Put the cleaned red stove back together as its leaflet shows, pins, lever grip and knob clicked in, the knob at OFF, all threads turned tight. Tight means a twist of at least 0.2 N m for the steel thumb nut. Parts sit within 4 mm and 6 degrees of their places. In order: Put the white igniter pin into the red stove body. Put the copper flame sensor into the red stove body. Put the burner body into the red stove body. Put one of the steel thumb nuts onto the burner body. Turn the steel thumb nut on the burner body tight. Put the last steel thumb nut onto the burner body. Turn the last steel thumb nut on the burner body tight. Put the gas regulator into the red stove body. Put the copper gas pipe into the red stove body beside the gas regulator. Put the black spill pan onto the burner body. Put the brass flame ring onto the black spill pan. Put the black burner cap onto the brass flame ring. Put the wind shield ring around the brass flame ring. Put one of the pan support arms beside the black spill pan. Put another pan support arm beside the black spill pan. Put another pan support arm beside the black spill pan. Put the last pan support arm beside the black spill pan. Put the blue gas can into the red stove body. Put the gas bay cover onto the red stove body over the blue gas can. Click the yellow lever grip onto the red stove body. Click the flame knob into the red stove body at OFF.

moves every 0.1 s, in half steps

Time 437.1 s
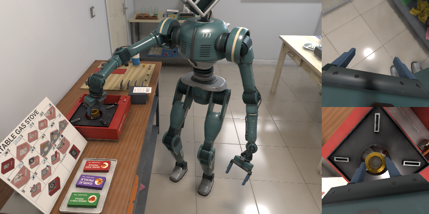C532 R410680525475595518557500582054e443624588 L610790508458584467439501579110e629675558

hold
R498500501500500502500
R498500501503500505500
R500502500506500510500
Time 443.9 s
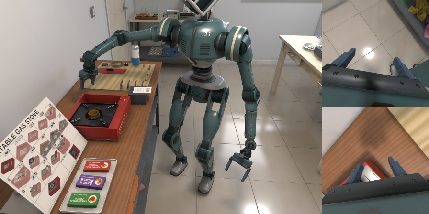C532 R385674591473594519558501582072e433615649 L610790516458585467439501579110e631675567

B459479500
B452476500
B447474500
B443472500
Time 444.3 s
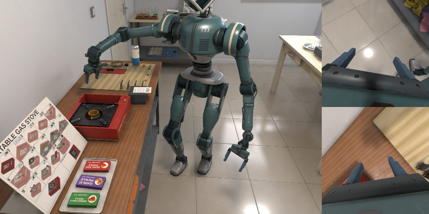C532 R387674613473594519558501582072e436615671 L612790538458584467439501579110e633675588

B440470500
B437468499
B436467499
B436467500
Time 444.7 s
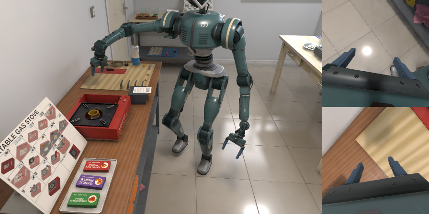C532 R390674643473594519558501582072e439615700 L615790567458584467439501579110e636675617

B436468500
B438469500
B440470500
B444472500
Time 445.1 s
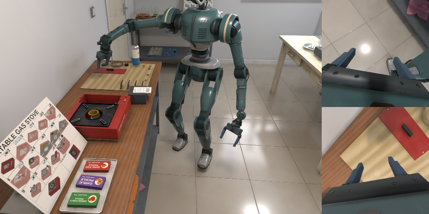C532 R393674672473594519558501582072e441615729 L618790597458584467439501579110e639675647

B449474500
B455477500
B460480500
B467483500
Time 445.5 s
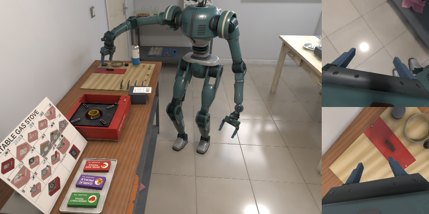C532 R395674694473594518558501582072e444615752 L620789619458584466439501579110e641675669

B474487500
B482491500
B490495500
hold
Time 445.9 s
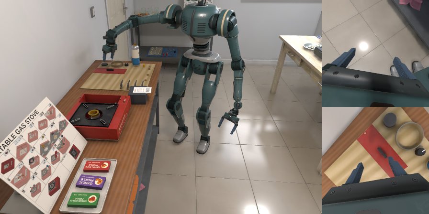C532 R396674703473594518558501582072e445615761 L621789628458584466439501579110e642675678

hold
hold
hold
hold
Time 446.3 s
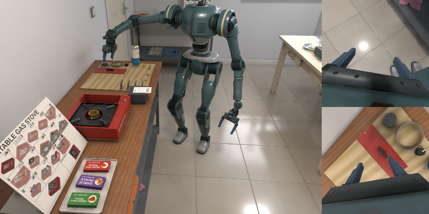C532 R396674703473594519558501582072e444615761 L621790628458584467439501579110e642675678

hold
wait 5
R500498498
hold
hold
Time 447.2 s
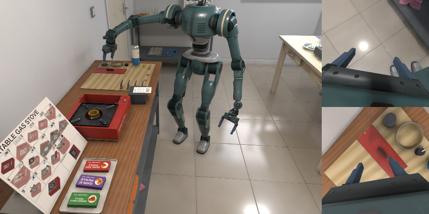C532 R396674703473594519558501582072e444615761 L621790628458584467439501579110e642675678

hold
R507510532499500498500
R511520566497500495500
R503528591497500495500
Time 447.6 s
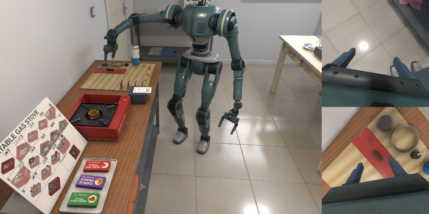C532 R397676712474595517558501582072e446613767 L621790628458584467439501579110e642675678

R490530594495500495500
R473534594496500493500
R458534589496502493500
R443534581496502493500
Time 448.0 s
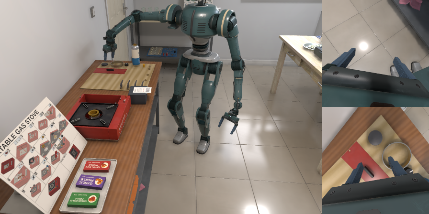C532 R391684731479597515559500581072e449608778 L621790628458584467439501579110e642675678

R434532570496500493500
R435528556498500493500
R446522543497500495500
R468512523
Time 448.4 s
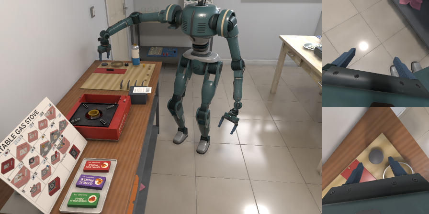C532 R378689742484598512559500581072e448611774 L621790628458584467439501579110e642675678

hold
hold
hold
hold
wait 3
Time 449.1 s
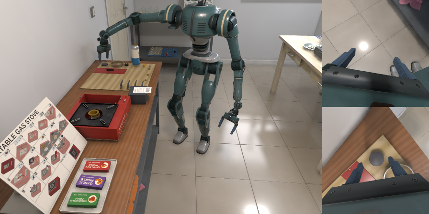C532 R378689742483598512559500581072e448612774 L621790628458584467439501579110e642675678

R500526502
R499552504500502500500
R500560502
R500544502
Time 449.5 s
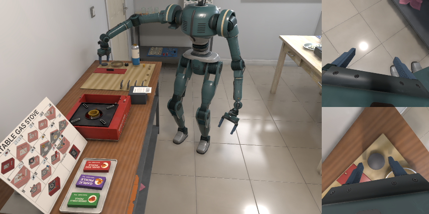C532 R378697743484598512559500580072e448615771 L621790628458584467439501579110e642675678

R502524500
hold
hold
R500498502500500500460
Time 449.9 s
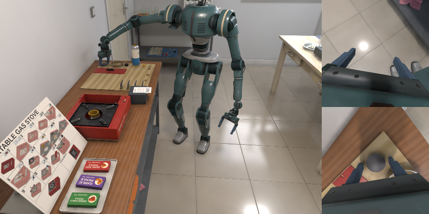C532 R378701743483598512559500580072e447617770 L621790628458584467439501579110e642675678

R500498502500500500460
R500500500500500500460
R500500500500500500460
R498500500500500500460
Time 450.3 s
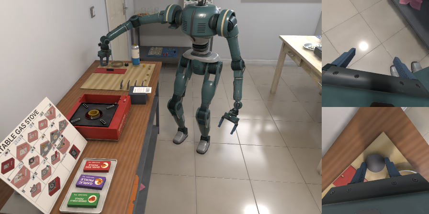C532 R378700743483598512559500580053e448617770 L621790628458584467439501579110e642675678

R500500500500500500490
R500500500500500500490
R500500500500500500490
hold
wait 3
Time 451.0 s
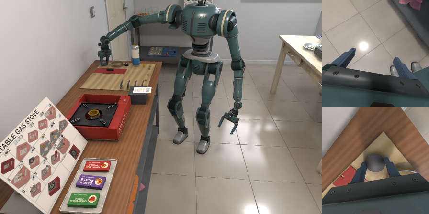C532 R378700743483598512559500580052e447617770 L621790628458584467439501579110e642675678

R509478480
R519458455
R531450433
R538458421
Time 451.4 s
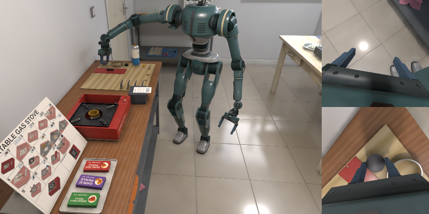C532 R380695737483598512559500581052e447614771 L621790628458584467439501579110e642675678

R540468411
R541476407
R543480406e489506462
R543480406500498500500
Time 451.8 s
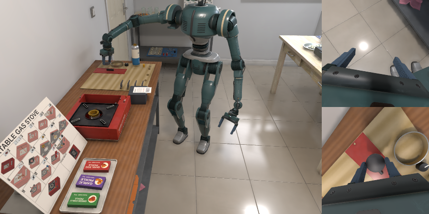C532 R389688718483598512559500581052e446615766 L621790628458584467439501579110e642675678

R543478406
R543480406
R541478405
R541480407
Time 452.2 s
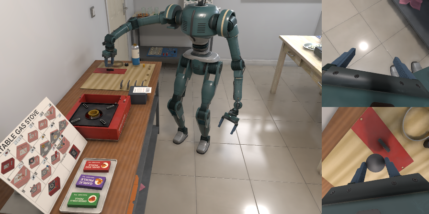C532 R399683696483598512559500581052e444618755 L621790628458584467439501579110e642675678

R543478408
R543478406
R541478405500498500500
R541480405
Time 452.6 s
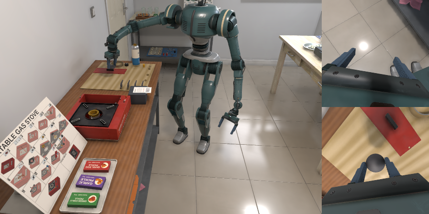C532 R407679679483598512558500581052e444621740 L621790628458584467439501579110e642675678

R543480408
R543478408
R543478408e518490416
R541478407
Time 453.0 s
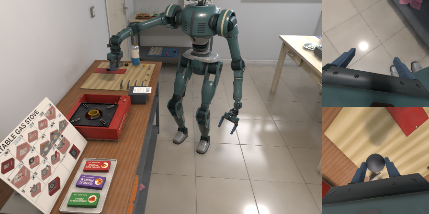C532 R418674657483598512558500582052e447621723 L621790628458584467439501579110e642675678

R536480420498498501500
R530484435
R517492463
hold
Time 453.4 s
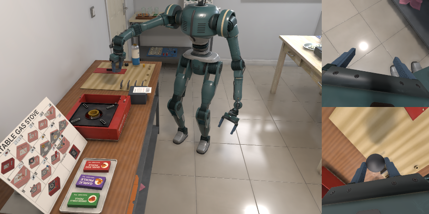C532 R424671643482598511557501582052e452619710 L621790628458584467439501579110e642675678

hold
hold
hold
B501500500
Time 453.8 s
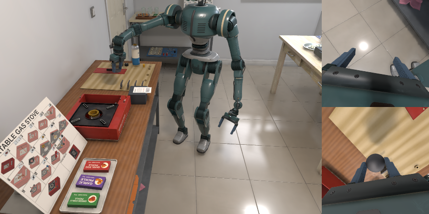C532 R424671643483598511557501582052e452619710 L621790628458584467439501579110e642675678

B504502500
B511506500
B519510500
R501500496502500499500 B527513500
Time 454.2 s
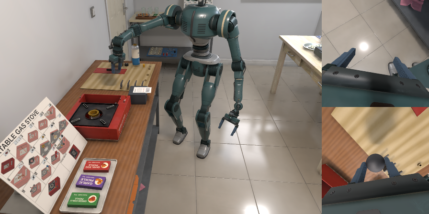C532 R423671637483598511557501582052e451619706 L620790622458584467439501579110e641675674

B535517500
B541521500
B547524500
B552526500
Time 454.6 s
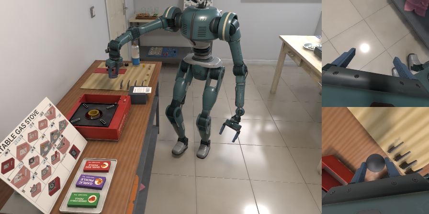C532 R422671620483598512557500582052e450619687 L619790605458584467439501579110e639675655

B557528500
B560530500
B563531500
B565532500
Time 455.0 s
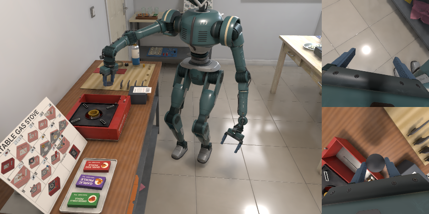C532 R418671588483598512557500582052e447619659 L615790573458584467439501579110e637675627

B565533501
B564532501
B563531500
B561530500
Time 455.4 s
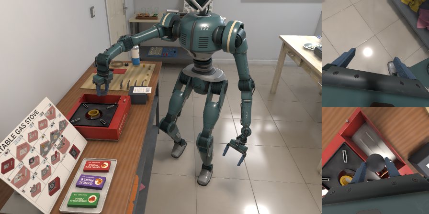C532 R415671558483598512557500582052e444619628 L612790543458584467439501579110e633675597

B557529500
B552527500
R500498502 B548524500
B542521500
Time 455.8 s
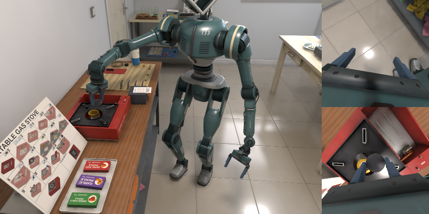C532 R413671534483598512557500582052e441619603 L610790519458585467439501579110e631675572

B535517500
B528514500
B521510500
B513506500
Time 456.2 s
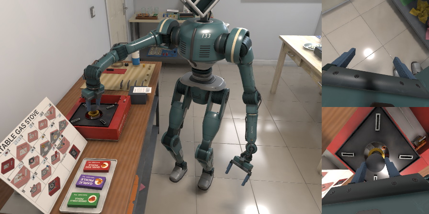C532 R412671522483598512557500582052e440619589 L609790508458585467439501579110e630675558

hold
hold
hold
hold
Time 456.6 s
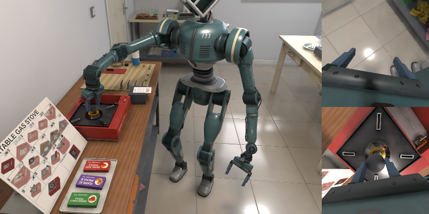C532 R411671521483598512557500582052e439619588 L609790507458584467439501579110e629675557

hold
hold
hold
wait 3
R505518505
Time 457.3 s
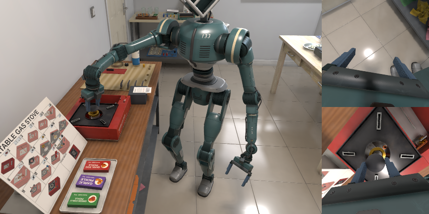C532 R411671521483598512557500582052e439619588 L609790506458584467439501579110e629675557

R508534508500498500500
R506528510
hold
hold
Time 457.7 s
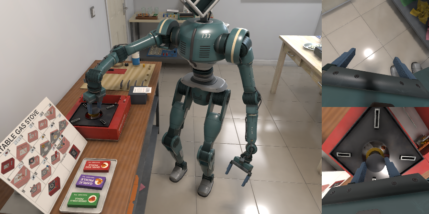C532 R412676523483598512556500583052e439621590 L609790506458584467439501579110e629675557

hold
hold
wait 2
R490506506492500492500
R483512512488502483500
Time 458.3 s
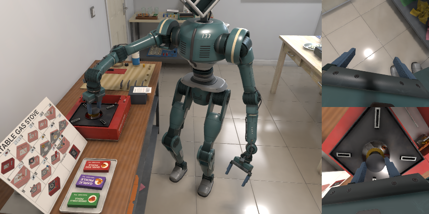C532 R412676523485598510556500583052e439621591 L609790506458584467439501579110e629675557

R485512513491502486500
R495508503
R500506500
R500504500
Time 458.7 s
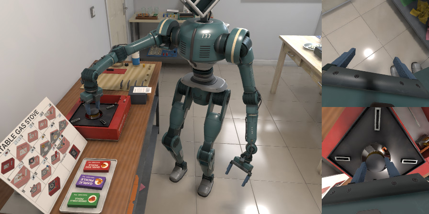C532 R410678524491599506557500582052e438622593 L609790506458584467439501579110e629675557

R498504501
hold
R498504501501500502500
R498506501503500505500
R498508501508500510500
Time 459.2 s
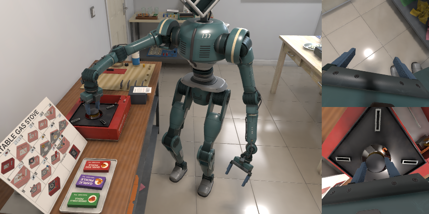C532 R410678524489599507557501582052e438622593 L609790506458584467439501579110e629675557

R500508502511500513500
R500512500508500510500
R500514500505500505500
R502514500
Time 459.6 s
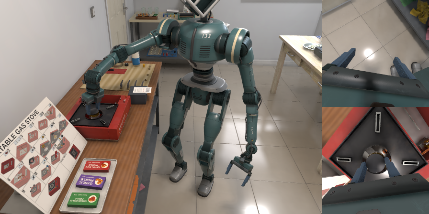C532 R409678524482598511557501582052e439622591 L609790506458584467439501579110e629675557

hold
hold
R502504500
R502496500
hold
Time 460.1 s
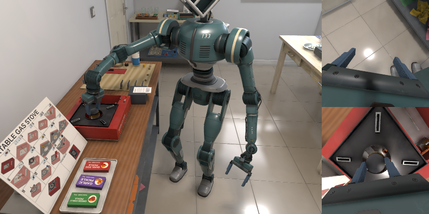C532 R410678524483598512557500582052e439622591 L609790506458584467439501579110e629675557

R500494500
hold
hold
hold
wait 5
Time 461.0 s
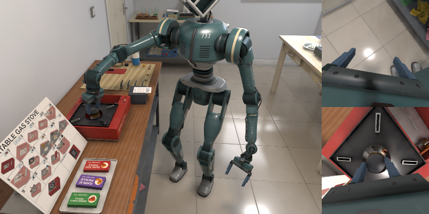C532 R410677524483598512557500582052e439622591 L609790506458584467439501579110e629675557

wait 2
R501498502502500500500
hold
R502502500501500502500
R500504500
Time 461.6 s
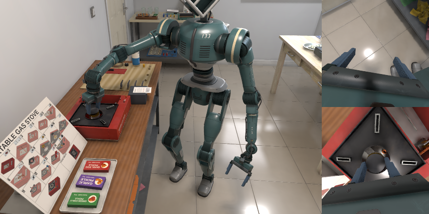C532 R410678525482597513557500582052e439622591 L609790506458584467439501579110e629675557

R500506500
hold
R498502500
R496502499
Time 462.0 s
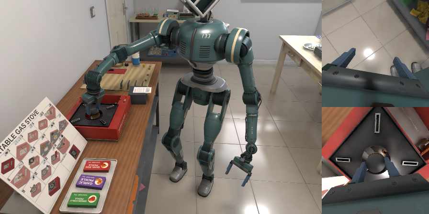C532 R410678525482597513557500582052e439622591 L609790506458584467439501579110e629675557

R498502501502500500500
R498502501503500503500
R500504502506500510500
R500506500509500514500
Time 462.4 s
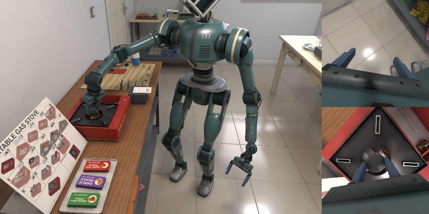C532 R409679525477596516557500582052e439622590 L609790506458584467439501579110e629675557

R502506499508500510500
R502508499503500503500
R502506500500500500500
hold
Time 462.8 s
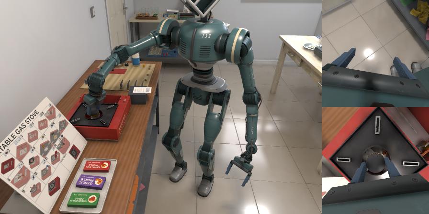C532 R410679525474595518557500582052e440622588 L609790506458584467439501579110e629675557

R498510501
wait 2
R498504500
R498502501502500500510
hold
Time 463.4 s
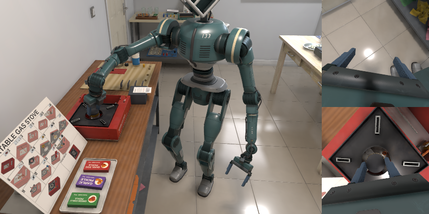C532 R410679525474595518557500582053e440623588 L609790506458584467439501579110e629675557

hold
hold
hold
hold
R500488498
